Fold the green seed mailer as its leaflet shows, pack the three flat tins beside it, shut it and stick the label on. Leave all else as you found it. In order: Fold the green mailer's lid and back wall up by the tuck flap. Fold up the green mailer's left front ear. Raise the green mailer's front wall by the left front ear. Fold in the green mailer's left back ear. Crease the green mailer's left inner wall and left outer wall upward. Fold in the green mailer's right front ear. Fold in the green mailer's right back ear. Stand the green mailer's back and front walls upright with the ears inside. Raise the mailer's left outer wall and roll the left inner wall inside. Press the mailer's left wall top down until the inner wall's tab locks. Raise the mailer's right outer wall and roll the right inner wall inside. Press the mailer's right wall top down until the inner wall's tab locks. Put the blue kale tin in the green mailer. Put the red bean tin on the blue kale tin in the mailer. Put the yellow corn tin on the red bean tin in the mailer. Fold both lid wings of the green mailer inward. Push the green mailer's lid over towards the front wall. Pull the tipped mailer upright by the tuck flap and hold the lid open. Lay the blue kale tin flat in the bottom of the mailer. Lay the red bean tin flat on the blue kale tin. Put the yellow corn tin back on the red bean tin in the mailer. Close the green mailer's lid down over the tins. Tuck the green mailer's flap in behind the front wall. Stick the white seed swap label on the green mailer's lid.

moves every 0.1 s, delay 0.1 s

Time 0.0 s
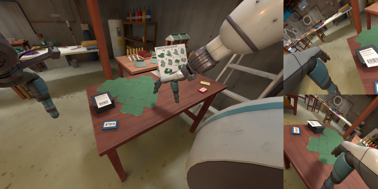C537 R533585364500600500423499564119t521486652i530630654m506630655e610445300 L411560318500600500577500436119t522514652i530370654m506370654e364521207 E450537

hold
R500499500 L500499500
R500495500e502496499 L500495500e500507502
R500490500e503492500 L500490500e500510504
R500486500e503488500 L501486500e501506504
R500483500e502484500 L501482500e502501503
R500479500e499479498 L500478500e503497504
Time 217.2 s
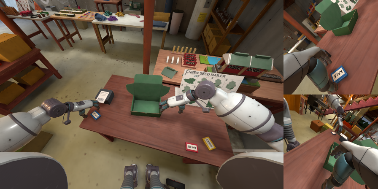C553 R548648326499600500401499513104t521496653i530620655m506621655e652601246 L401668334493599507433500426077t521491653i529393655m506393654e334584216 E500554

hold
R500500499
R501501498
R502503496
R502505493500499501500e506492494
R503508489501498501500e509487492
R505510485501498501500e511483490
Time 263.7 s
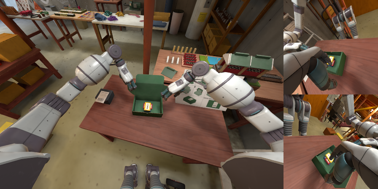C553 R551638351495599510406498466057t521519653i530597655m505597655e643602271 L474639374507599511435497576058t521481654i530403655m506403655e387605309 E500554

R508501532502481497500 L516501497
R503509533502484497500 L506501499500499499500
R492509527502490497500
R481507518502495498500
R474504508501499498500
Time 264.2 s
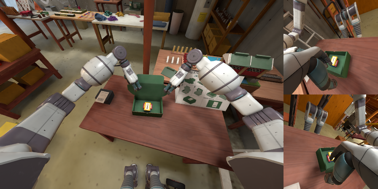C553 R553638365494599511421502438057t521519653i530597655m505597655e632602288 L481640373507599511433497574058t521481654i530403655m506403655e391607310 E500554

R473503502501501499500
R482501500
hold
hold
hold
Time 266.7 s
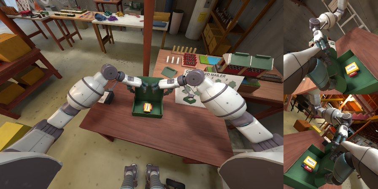C553 R531637357482596521404478515057t522519653i530597655m505597655e637615262 L492637361522596518402522502058t522481653i530403655m506403655e378623281 E500554

R521488506495503502500 L480488509496497499500t500496500
R535479510491507504500 L467479516491493498500
R537477513487513508500 L466477519486487493500
R533481513484518513500t499499500 L471481519482482490500t499501501
R531483513483520515500t499497500 L473483518480480488500t499503501
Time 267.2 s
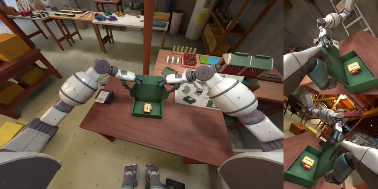C553 R542630361477596512408474528054t522522653i530597655m505597655e642609261 L481630366526596509404526489054t523477653i530403655m506403655e374619281 E500554

R530484513483520515500 L474483518480479488500t499503500
R527491513483521515500t499497500 L476490517481479489500
R522498513484522514500 L480497517482478490500t500501500
R517505512484523511500 L485505515482477492500
R512509511484524508500 L490509513483476494500
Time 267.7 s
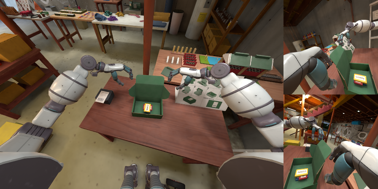C553 R556623367452588496435467568057t521519653i530597655m505597655e646607253 L469623375546588489424533444057t522481653i530403655m506403655e370619276 E500554

R510513510484525508500 L492513512483475495500
R509515509484525508500 L493516511483475496500
R507517507484525507500 L495517509483475496500
R504518507485524507500 L498518508484476496500
R498522507487521506500 L503522506487480496500
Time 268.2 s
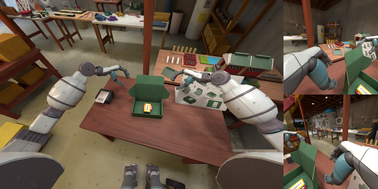C553 R561629372437578496476486596057t521519653i530597655m505597655e649606247 L465629381561578485460514409058t522481653i530403655m506403655e368621269 E500554

R492524507489516505500 L510524505489484496500
R484525508492512505500 L517526504491488497500
R482523507494508504500 L520523504493492498500
R487514503 L513513502
hold
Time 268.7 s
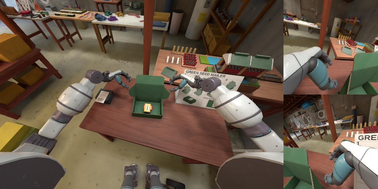C553 R556640376428570500504504600057t521519653i530597655m505597655e643614246 L471641383570570487486496401058t522481653i530403655m506403655e375628266 E500554

hold
hold
R500501500 L500501499500499500500
hold
R500501501
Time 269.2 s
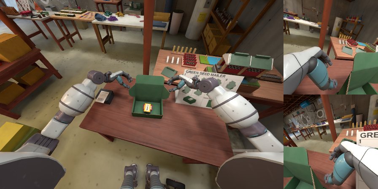C553 R554641376429570500504505600057t521519653i530597655m505597655e642615247 L472641384570570488487496401058t522481653i530403655m506403655e376629266 E500554

hold
L500500500
R501500500
hold
R500500500500501500500t500501500i500499500m500499500 Lt500499500i500501500m500501500
R492500486501502503500t500504500i500496500m500496500 L503500486501501497500t500496500i500505500m500504500
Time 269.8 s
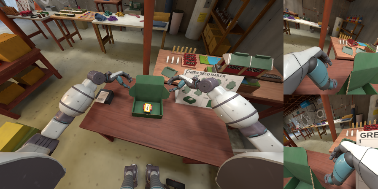C553 R555642376429570500504504600057t521519653i530597655m505597655e642615246 L472642384570570488488496401058t522481653i530403655m506403655e376629266 E500554

R482501468503502508500t500505500i500495500m500495500 L508500468502501492500t500495500m500505500
R476501465503502507500t500505500i500495500m500495500 L514501464501501492500t500495500i500506500m500505500
R473499478502501504500t500504500i500495500m500495500 L521500474t500496500i500506500m500505500
R474500492t501503500i500495500m500495500 L524500487t500496500i500506500m500505500
R477504499t502503500i500495500m500495500 L523504494t501496500i500506500m500505500
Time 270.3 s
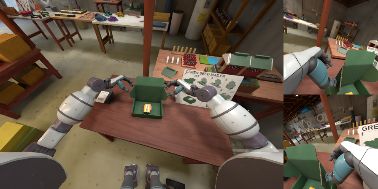C553 R546641366423564505507501600046t520524653i530591655m505591655e640620237 L478641373576564489486499401045t520475653i530410655m506409655e375633258 E500554

R480503501t501503501i500495500m500495500 L519504496t501495500i500506500m500505500
R482501500t501503501i500495500m500495500 L517502496t501495500i500506500m500505500
R485501500t502504500i500495500m500495500 L514500498t502495500i500506500m500505500
R489501502t502499500i500495500m500495500 L512500500t502501500i500506500m500505500
R492501504i500495500m500495500 L510501502i500506500m500505500
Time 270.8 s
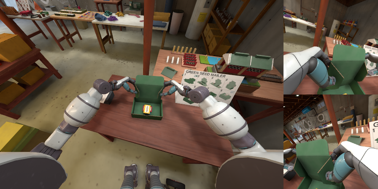C553 R536642365423564504507502600034t520528653i530583655m506583655e634625238 L487642369576564488486498401031t520470653i529419655m506417655e380636257 E500554

R492501504i500495500m500495500 L509502502i500501500m500505500
R493502503i500495500m500495500 L507502501m500505500
R495502501i500495500m500495500 L505502499m500505500
R496502501i501500500m500495500 L505502500m500505500
R495503502i500501500m500495500 L505503502m500505500
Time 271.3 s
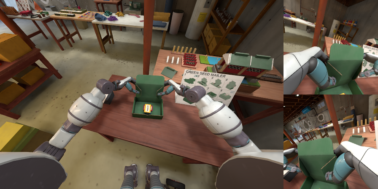C553 R532643366423564504507502600029t520526653i530576655m506575655e631628240 L491643370576564488486498401029t520472653i529422655m506425655e383637258 E500554

Rm500494500 L504502502m500506500
Rt501513498i500493498m500497498 Lm500506500
R500500501t502527494i500483495m501494496 Lt501495499i500504499m500501499
Rt504538488i499477491m501491494 Lt502480496i500512496m500504497
Ri499480491m501490494 Lt503466491i500520493m501508495
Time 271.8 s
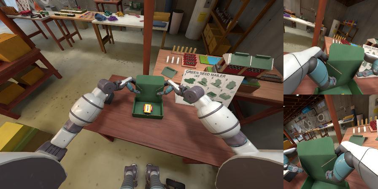C553 R531644367423564504507502600015t521535652i530571653m506570654e630629241 L492643370576564488486498401026t521473653i529422655m506431655e384638259 E500554

Rt502520493i499481492m500492497 Lt504464488i500521492m501512494
Rt502516495i500484494m500493499 Lt502476491i500517493m501511494
Rt501512496i501486495m500495499 Lt501481493i499517493m500512495
Rt502514496 Lt500488496i499512495m500510496
Rt502518494i500484494m501492497
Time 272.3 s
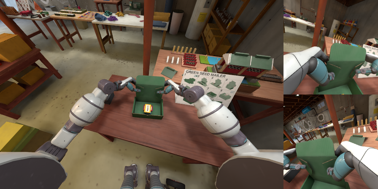C553 R531643367423564504507502600003t521542651i529566653m506565653e630629241 L493643370576564488486498401001t522455650i531433652m506435653e384638258 E500554

hold
R500499499 Lt501483495i499514495m501511496
L499499501
R500500499
L500500500t501481494i499512495
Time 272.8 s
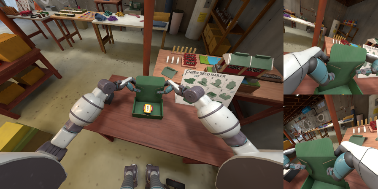C553 R531643367423564504507502600002t521541651i529565653m506564653e630629240 L492643370576564488486498401002t522458652i530435653m505437654e384638259 E500554

Rt501520494m500492497
Rt500513497i500490496m500495498 Lt501487496i499508497m501506497
R502499500t500503499i500498499m500499499 L499499500t500497499i500502499m500502499
R504498501t500500499i500501500m500501500 L498498500t500501500i501500500m500499500
R506498501t500500499 L497498500i501499500
R507498500t500500499i500501500m500501500 L496498500t500501500
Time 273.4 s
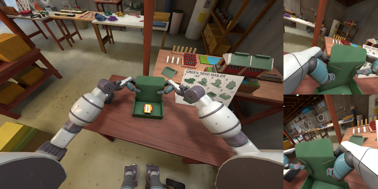C553 R532643367423564504507502600005t521539652i529566653m506565653e630629240 L492643370576564488486498401005t522460652i531434653m505436654e384638259 E500554

R506499498t500499500i500501500m500501500 L495499499i500499499m500499499
R506499497t500497500i500503500m501504499 L494499498t500502499i500497499m500497499
R508500497t500493501i500512500m501512500 L491499498t500506500i499490500m500489500
R510500497t500489501i500519500m500518500 L489499499t500511500i499483501m500481500
R512499497t501485501i501523499m500520500 L487500500t500515501i499479501m502479499
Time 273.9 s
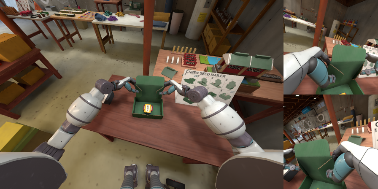C553 R536642366423564504507502600021t521533652i529575654m507574653e633626239 L488642370576564488486498401020t521466652i530426653m504428654e382637258 E500554

R515499498t501482500i501515500m499515500 L485499501t500517500m501484500
R520498498t501484500i500509501m499511501 L480498502t500510500i500493500m501493500
R525496499t500491500i500506501m499509501 L475496504t500502501i500500501m500498501
R530489503500500498500t500499501 L469494506501501501500t500496501
R530482511500500495500t500503500 L468493508502504503500t500495500
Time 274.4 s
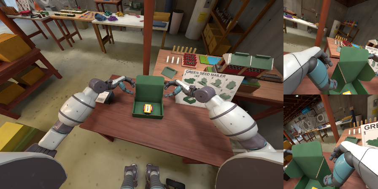C553 R546641365423564504507502600064t522512653i530596654m506596654e640620236 L478641371576564488486498401053t521482653i530409654m506409654e375633255 E500554

R520476524499500489500t500504500 L477496508504508506500t500495500
R509474534499501484500t500503500 L488501506506512509500t500496500
R502473539499501481500t500503500 L493504505508513510500t500497500
R497474538499501480500 L494505505508514511500
R488477533498501481500 L496505504508514511500
